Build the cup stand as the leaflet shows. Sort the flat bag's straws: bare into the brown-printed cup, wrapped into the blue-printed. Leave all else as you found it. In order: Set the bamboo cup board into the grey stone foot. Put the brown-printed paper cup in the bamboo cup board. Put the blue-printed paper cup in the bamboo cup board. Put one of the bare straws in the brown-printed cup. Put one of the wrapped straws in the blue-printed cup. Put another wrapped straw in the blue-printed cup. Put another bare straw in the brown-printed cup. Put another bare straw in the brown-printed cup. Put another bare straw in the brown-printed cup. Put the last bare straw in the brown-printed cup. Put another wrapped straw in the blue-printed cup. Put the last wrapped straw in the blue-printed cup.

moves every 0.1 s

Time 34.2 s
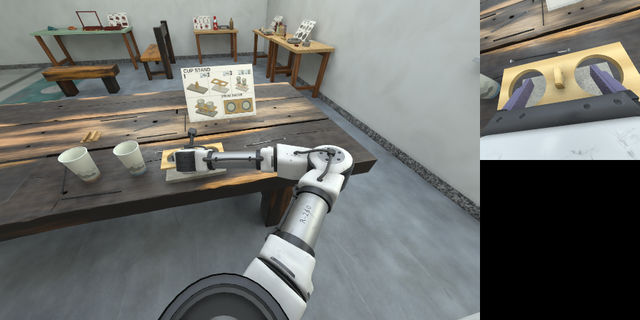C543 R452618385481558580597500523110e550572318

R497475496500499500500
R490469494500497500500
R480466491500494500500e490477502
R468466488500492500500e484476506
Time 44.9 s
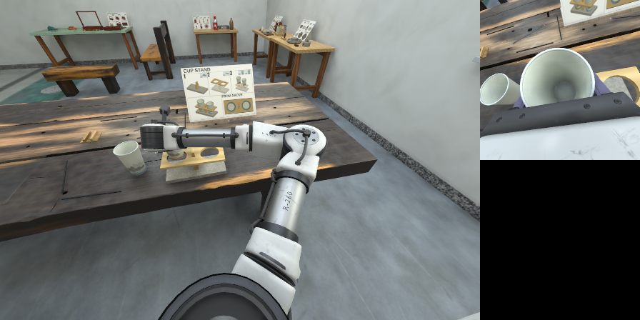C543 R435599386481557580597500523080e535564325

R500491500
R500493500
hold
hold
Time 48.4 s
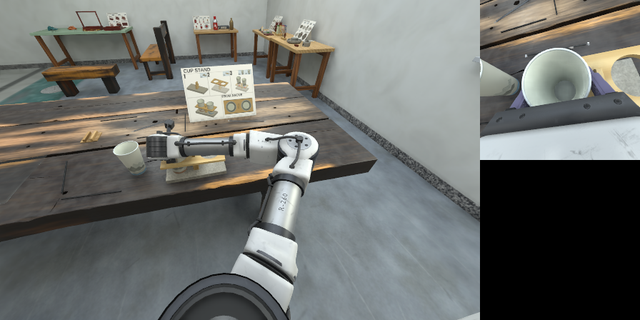C543 R435615383483568572597500523088e533569327

R503495488
R504490485
R504484483
R503479482500499500500
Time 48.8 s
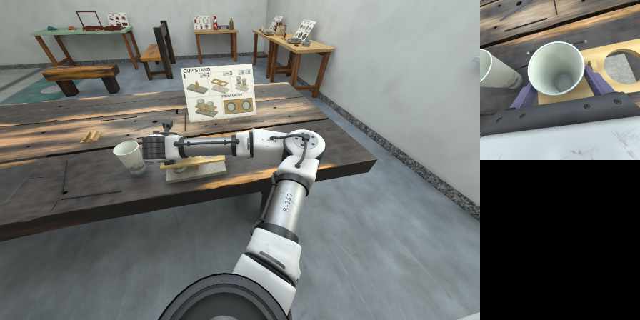C543 R436610377483568572597500523088e536567326

R499474483500497500500
R491470485501493500500
R476469488503488501500
R461471491505482502500
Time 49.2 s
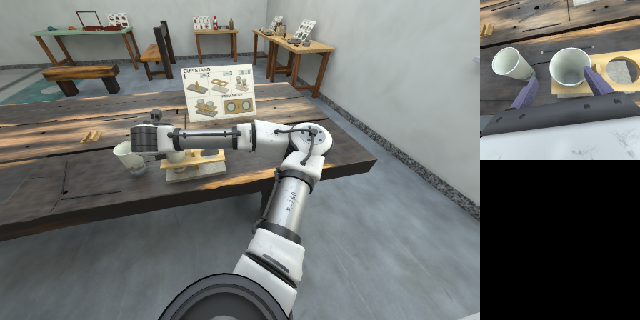C543 R432599371476566571595500532088e536562324

R447479495505479502500e481498509
R439490499505478503500e473502512
R438501503505480503500
R446509506504483503500
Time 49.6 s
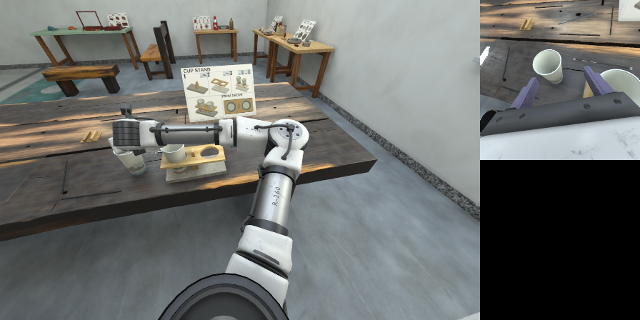C543 R405594371451559564579499561088e526562329

R459512507503488503500
R474510507502493502500
R486508505501496501500
hold
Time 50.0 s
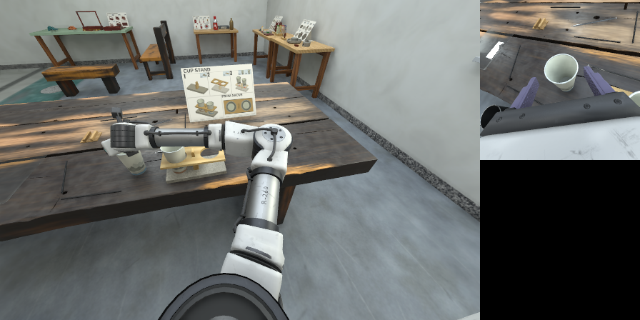C543 R396598373444557560573499568088e519567332

hold
hold
R499502502500500500522
R496505504
R493510506
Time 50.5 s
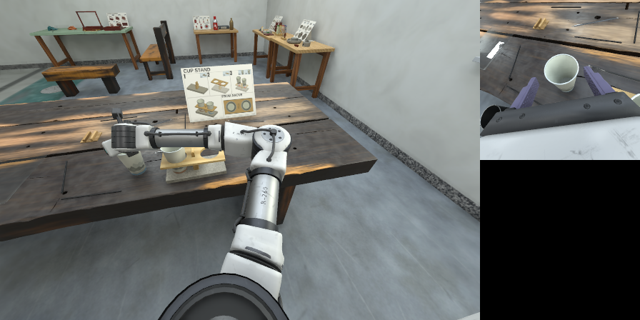C543 R395599374443557560572500569090e518568332

R490514509
R487518511
R485521513
R486522514
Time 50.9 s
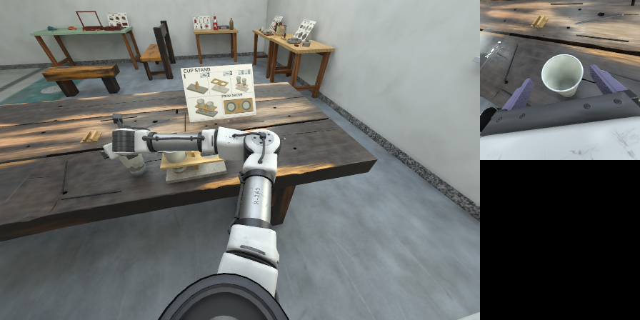C543 R390605378444557560572500569110e512573334

R487520513
R490517511
R492512509
R494507506
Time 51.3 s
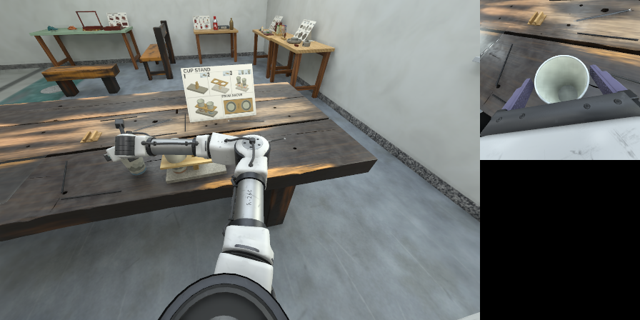C543 R385614383444557560572500569110e507577335

R496504504
R499502502
hold
hold
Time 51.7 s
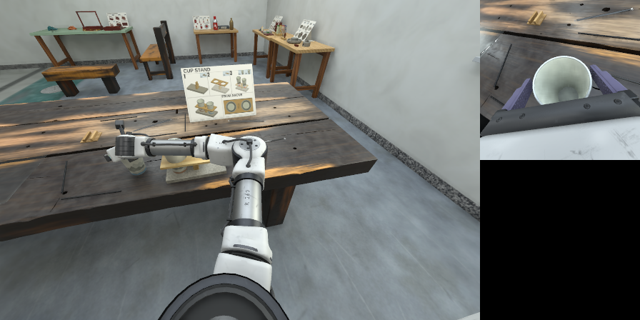C543 R384615384444557560572500569110e506578335

hold
R500500500500500500470
hold
hold
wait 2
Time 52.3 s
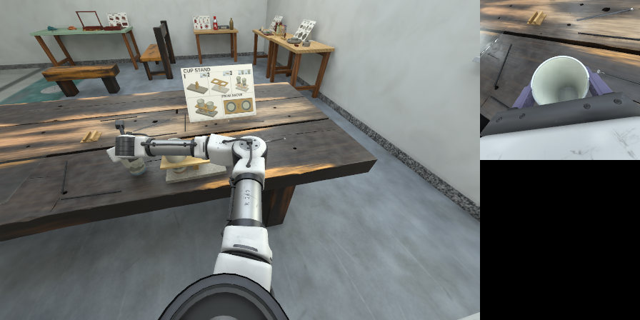C543 R384615384443557560572500569083e506578335

hold
hold
hold
R500494500
R500487500
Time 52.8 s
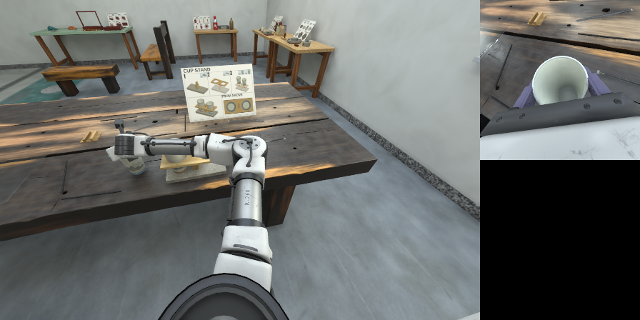C543 R384614384444557560572500569080e506577335

R500478500
R500474500
R500476500
R500483500
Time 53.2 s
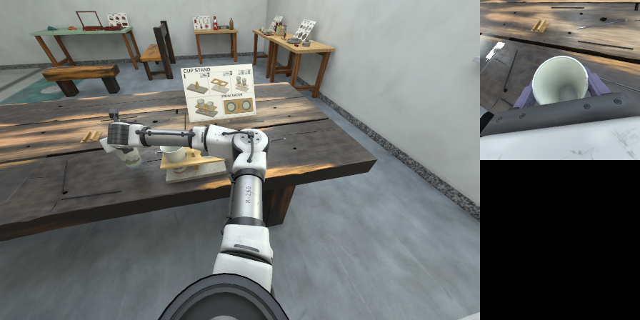C543 R384604384443557560572500569080e506572335

R500491500
hold
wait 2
R501494500500501500500
R504485501500502500500
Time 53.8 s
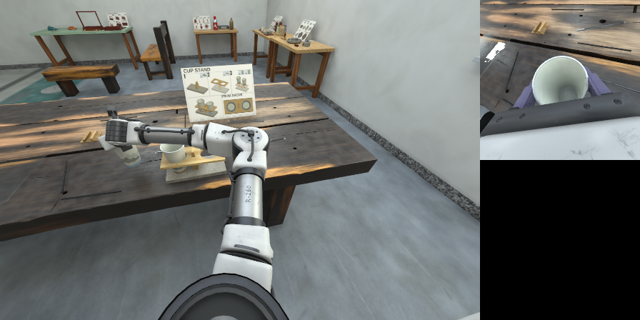C543 R384602384444557560573500569080e506570334

R510471501500504500500
R517461502500505500500e509474495
R526453502500507500500
R535451502500508500500
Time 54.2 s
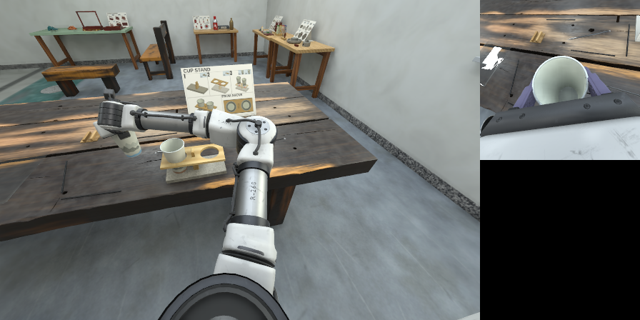C543 R391586385448557564578500563080e510561332

R545455503500509500500
R552462505500510500500
R558470505500510500500e539482483
R562478505499510500500e542487481
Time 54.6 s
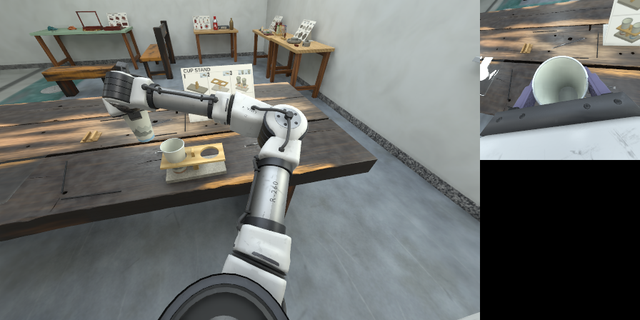C543 R412570386457557571586500552080e524552327

R565487505499510500500e544493479
R566496505500511500500e544498477
R566505505500511499500
R564513504500511499500
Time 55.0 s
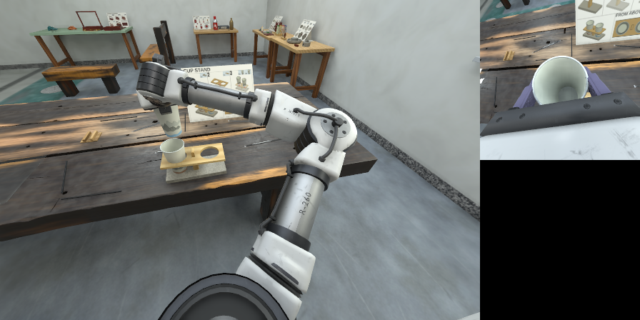C543 R436566388467557575592500540080e543551317

R560525504500510500500
R553534504500509500500e535519479
R542538503499507500500e527520483
R530536502499505500500e520518487
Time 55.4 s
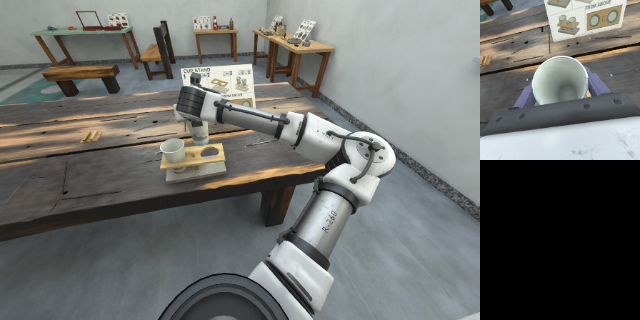C543 R462580390478557579597500526080e557559309

R518529501500503500500
R510520501500502500500
R503510500
R501504500
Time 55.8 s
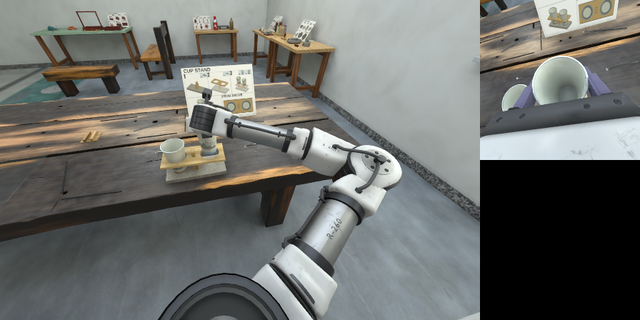C543 R467589390481557580597500523080e561563307

hold
hold
R500502500
R499505501
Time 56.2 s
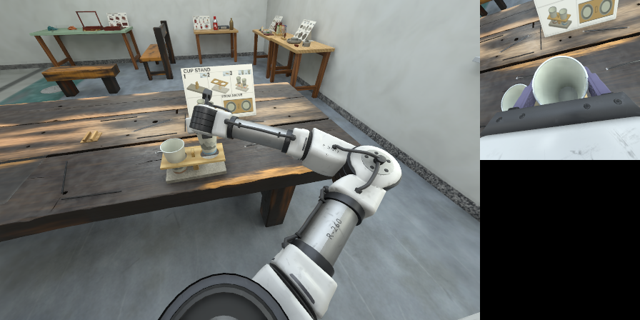C543 R467589390481557580597500523080e561564307

R499512502
R499518502
R499524501
R499528500
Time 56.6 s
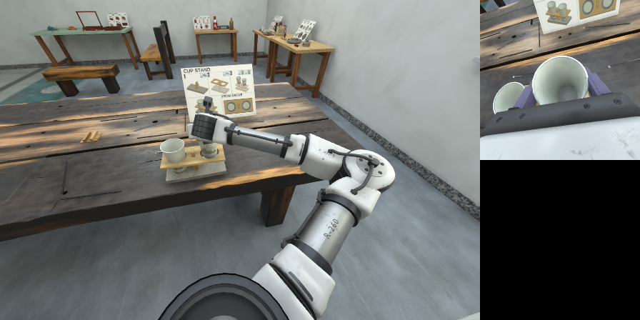C543 R467595391481557580597500523080e561568308

R499529500
R499527500
R500522500
R500517500
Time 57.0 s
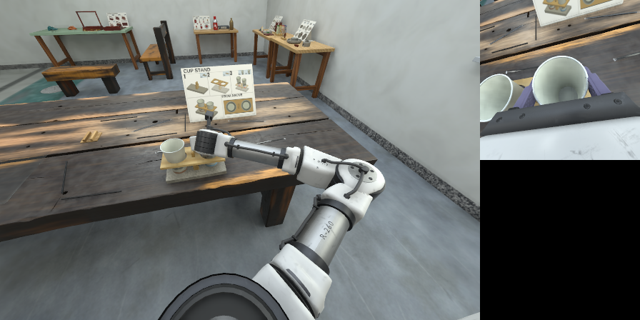C543 R467606391481557580597500523080e561575309

R500510500
R500506500
hold
hold
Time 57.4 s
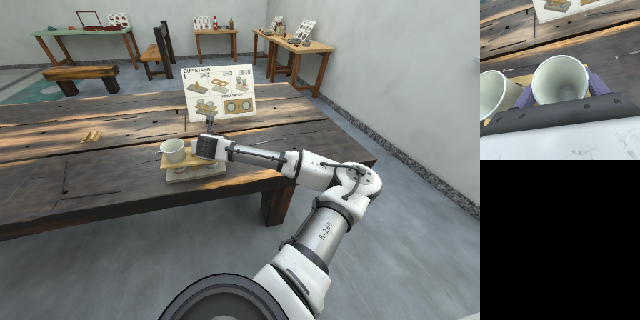C543 R467610391481557580597500523080e561577309

hold
R500500500500500500514
hold
hold
hold
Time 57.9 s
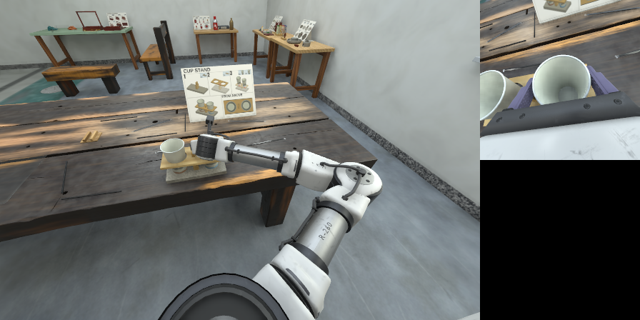C543 R467610391481557580597500523094e561577309

hold
R500497499
R501494498
R501489496
R501485494
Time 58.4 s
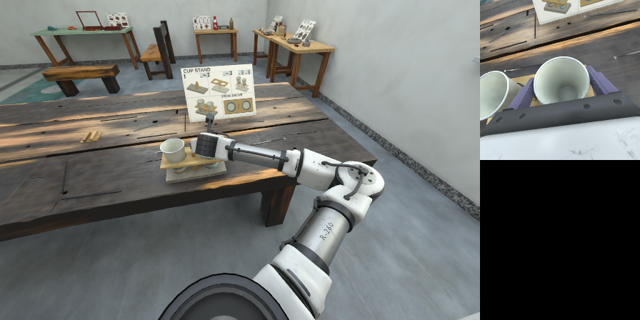C543 R467608390481557580597500523094e561575308

R501482493
R502482494
R502487496
R501491497
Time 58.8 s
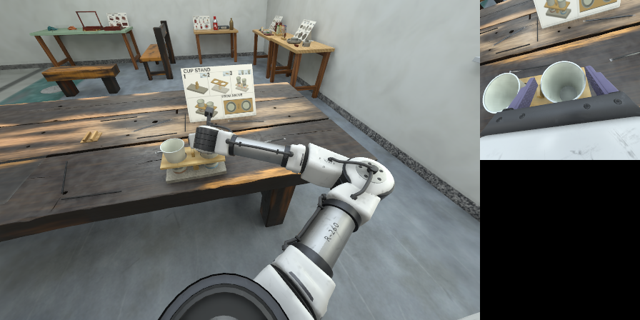C543 R468602388481557580597500523094e562571307

hold
hold
hold
B502498500
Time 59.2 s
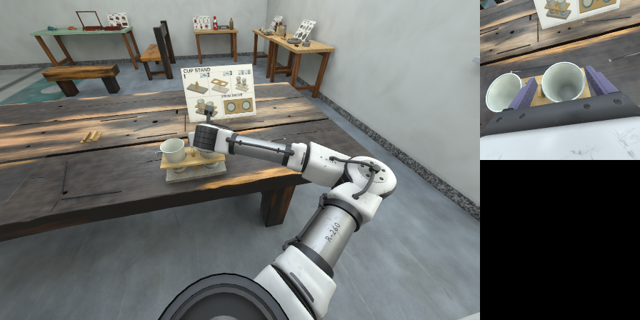C543 R468600387481557580597500523094e562570306

B507494500
B515486500
B524479500
B532472501
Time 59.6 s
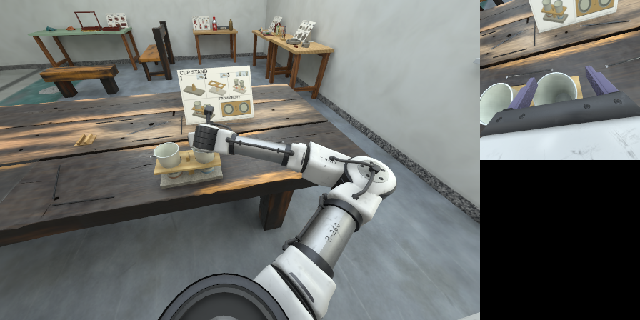C543 R468600387481557580597500523094e561570305

B538467501
B542463501
B545461500
B546459500
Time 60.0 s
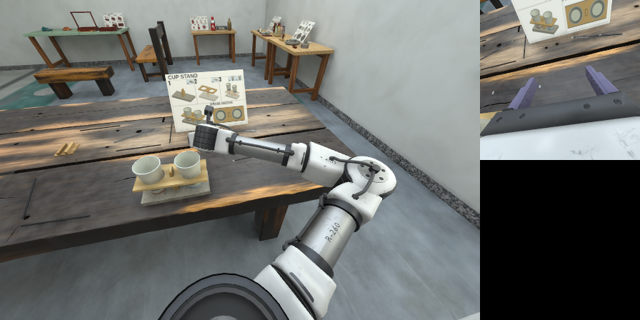C543 R468600387481557580597500523094e561570304

B546459500
B544461501
B541464501
B536468501
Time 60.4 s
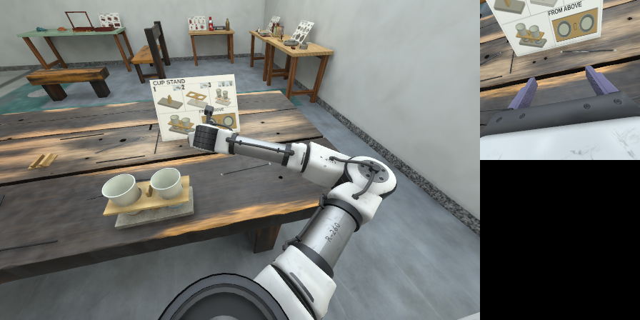C543 R468600387481557580597500523094e561570304

B531473500
B524479500
B516486500
hold
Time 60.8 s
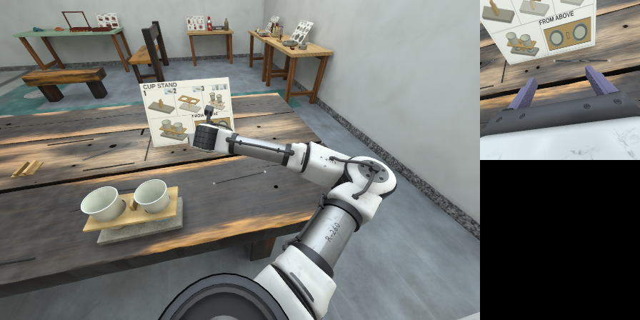C543 R468600387481557580597500523094e562570306

hold
hold
hold
hold
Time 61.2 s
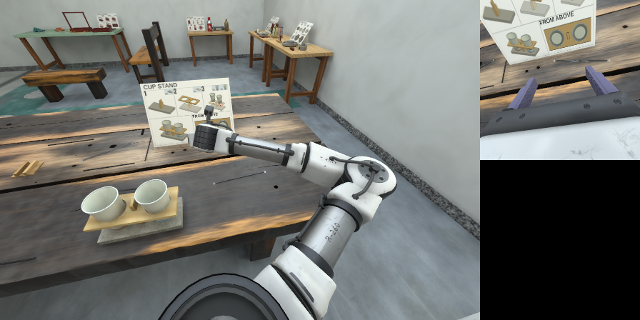C543 R468600387481557580597500523094e562570306

hold
hold
R496501495500500500460
R489502488500500500460
R477503480500500500460
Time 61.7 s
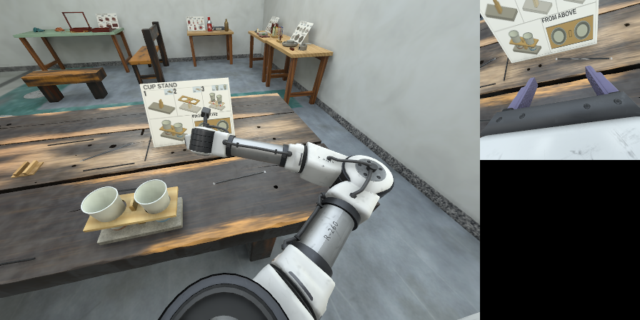C543 R465600385481557580597500523094e562570307

R467505476
R454508476500500500460
R444509480500500500460
R438510490500500500472
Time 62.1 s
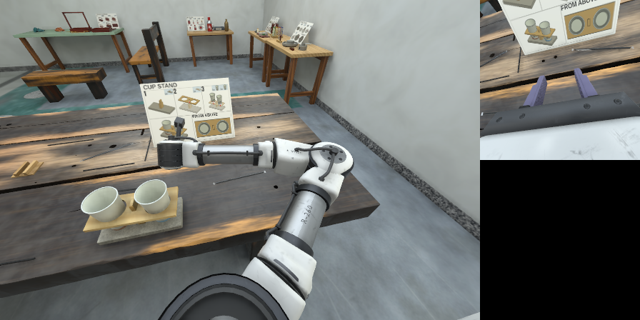C543 R444604375481557580597500523054e548570319

R437511500
R437513509
R438513516
R441515523
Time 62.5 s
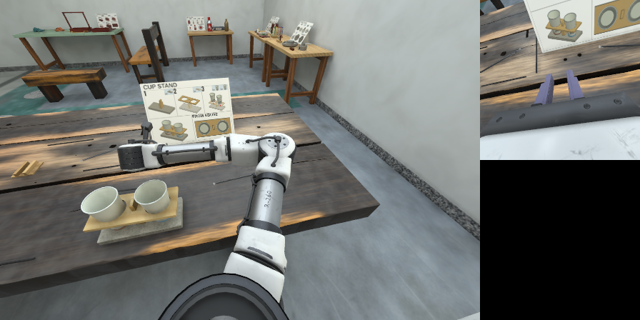C543 R418609379481557580597500523026e522573331

R443518528
R447522532
R452524534e450513505
R461527533e459514501
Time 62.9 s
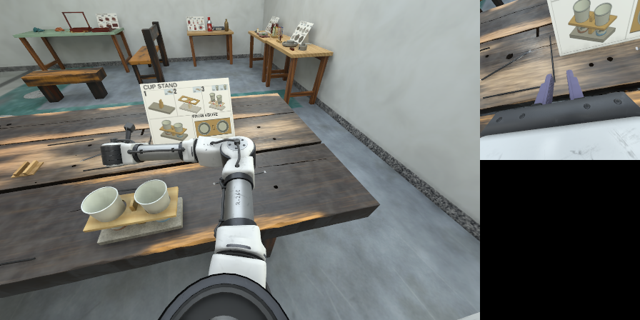C543 R398617391481557580597500523026e499578335

R470526529e467515499
R481522521e478512499
R490515513
R497508507
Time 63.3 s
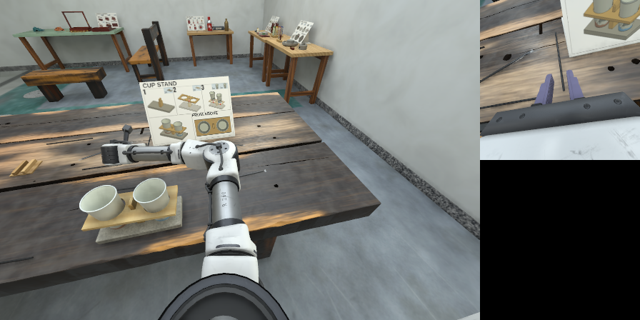C543 R389625400481557580597500523026e488581335

hold
R501500501
hold
hold
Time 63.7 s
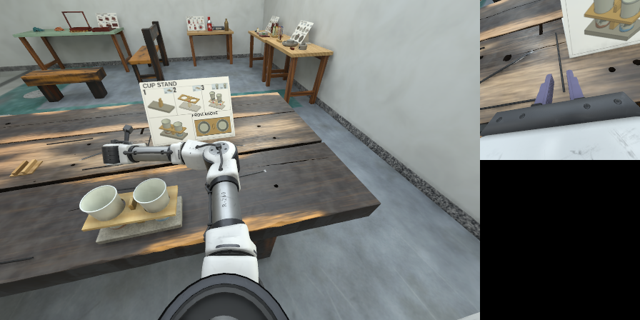C543 R388625400481557580597500523026e487582335

R499502502
R498506505
R497511510
R496515513500501500500
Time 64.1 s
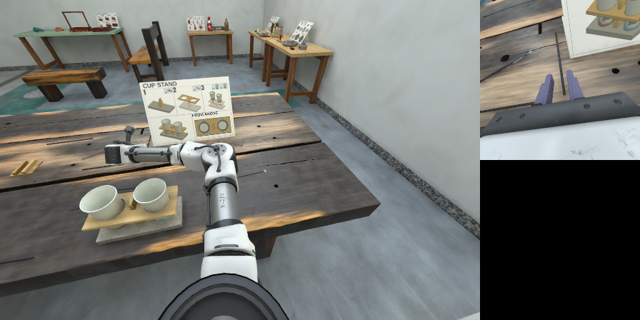C543 R388629403481557580597500523026e486583335

R496518514
R496519512
R498518509
R498514504
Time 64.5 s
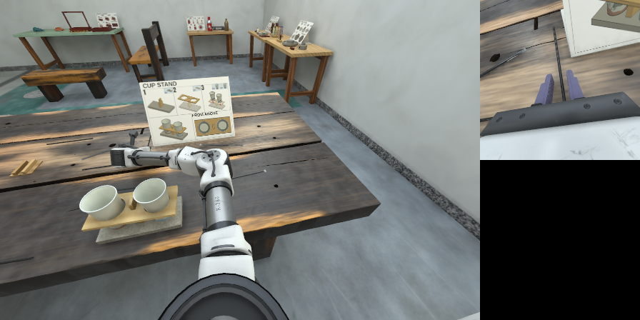C543 R386636408482557580598500522026e482588334

R499509502500500500500
R499506501
hold
hold
R500506501499500500473
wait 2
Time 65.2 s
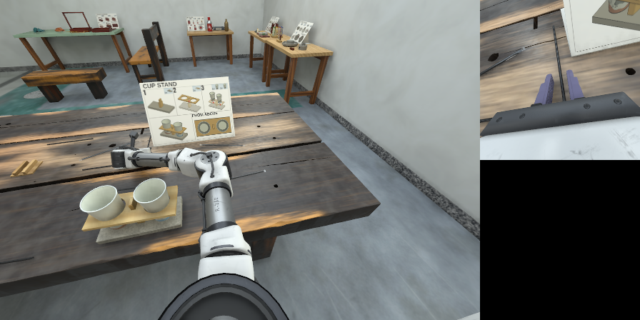C543 R386637408482556581598500522026e481589334

hold
hold
hold
hold
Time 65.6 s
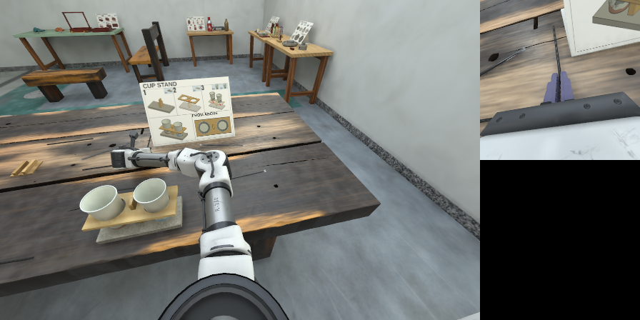C543 R386637408482556581598500522005e481589334

hold
R500503501
R500497501
R500487501
R500474501
